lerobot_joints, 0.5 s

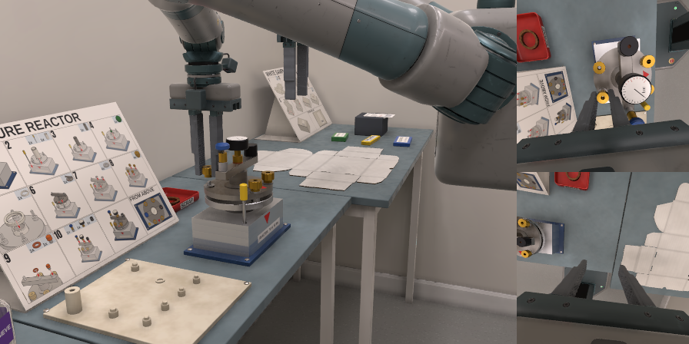R joints 122 35 -99 119 -63 86 -99, 474 -133 268, 0 0 -100, 0 -100 0, 70. L joints 119 38 -118 115 -73 73 161, 537 188 154, 0 0 -100, -100 -3 0, 24. Torso joints 630. Base. Camera 42 1028 414, 40 -88 -27, -91 -41 -2
{"right_j1.pos": 122.1, "right_j2.pos": 35.3, "right_j3.pos": -99.3, "right_j4.pos": 119.1, "right_j5.pos": -62.9, "right_j6.pos": 86.2, "right_j7.pos": -99.3, "right_grip.pos": 55, "left_j1.pos": 119.4, "left_j2.pos": 37.8, "left_j3.pos": -118.4, "left_j4.pos": 115.4, "left_j5.pos": -72.7, "left_j6.pos": 72.5, "left_j7.pos": 160.6, "left_grip.pos": 19, "t1.pos": 629.6, "forward.pos": 0.0, "left.pos": 0.0, "turn_left.pos": 0.0}

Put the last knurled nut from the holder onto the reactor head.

{"right_j1.pos": 122.1, "right_j2.pos": 35.3, "right_j3.pos": -99.3, "right_j4.pos": 119.1, "right_j5.pos": -62.9, "right_j6.pos": 86.2, "right_j7.pos": -99.3, "right_grip.pos": 55, "left_j1.pos": 118.4, "left_j2.pos": 37.9, "left_j3.pos": -118.9, "left_j4.pos": 115.9, "left_j5.pos": -74.1, "left_j6.pos": 71.6, "left_j7.pos": 161.2, "left_grip.pos": 0, "t1.pos": 629.7, "forward.pos": 0.0, "left.pos": 0.0, "turn_left.pos": 0.0}
